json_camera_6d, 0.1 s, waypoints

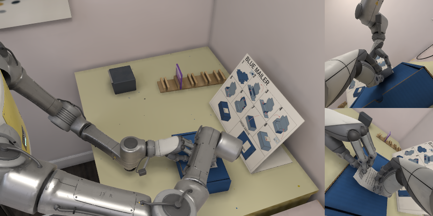R 179 197 1199, 0 73 68, -6 -68 73, 16, tips 16 34 134, 24 66 135, 6 67 135, -11 67 132. L 110 184 1189, 74 42 53, -67 57 48, 0, tips 17 -42 133, 24 -57 135, 6 -56 134, -11 -52 130. Base. Camera 1074, 1 -71 -71
{"right": {"position": [0.179, 0.197, 1.199], "rotation": [-0.998, 0.040, -0.047, -0.062, -0.683, 0.727], "gripper": 0.016, "thumb": [0.016, 0.034, 0.134], "index": [0.024, 0.066, 0.135], "middle": [0.006, 0.067, 0.135], "ring": [-0.011, 0.067, 0.132]}, "left": {"position": [0.110, 0.184, 1.189], "rotation": [0.106, 0.708, -0.698, -0.670, 0.570, 0.476], "gripper": 0.000, "thumb": [0.017, -0.042, 0.133], "index": [0.024, -0.057, 0.135], "middle": [0.006, -0.056, 0.134], "ring": [-0.011, -0.052, 0.130]}, "base": [0.000, 0.000, 0.000]}

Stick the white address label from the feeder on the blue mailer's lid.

{"right": {"position": [0.179, 0.200, 1.201], "rotation": [-0.998, 0.039, -0.048, -0.062, -0.679, 0.731], "gripper": 0.019, "thumb": [0.016, 0.035, 0.134], "index": [0.025, 0.071, 0.136], "middle": [0.006, 0.068, 0.136], "ring": [-0.011, 0.067, 0.132]}, "left": {"position": [0.110, 0.184, 1.189], "rotation": [0.106, 0.708, -0.698, -0.670, 0.569, 0.476], "gripper": 0.014, "thumb": [0.015, -0.032, 0.133], "index": [0.024, -0.066, 0.135], "middle": [0.006, -0.066, 0.134], "ring": [-0.011, -0.062, 0.131]}, "base": [0.000, 0.000, 0.000]}
